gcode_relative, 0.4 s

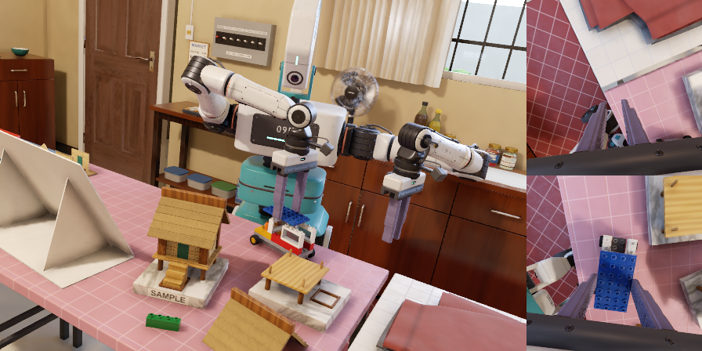R 368 76 916, 0 0 -100, 86 -51 0, 63. L 359 350 908, 0 0 -100, 86 -51 0, 27. Base. Camera 1474 228 1371, -93 -19 -31, -24 96 13

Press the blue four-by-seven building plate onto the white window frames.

T1 G91 G1 X11.5 Y20.1 Z-5.8 A0.0 B0.0 C0.0 S52.8
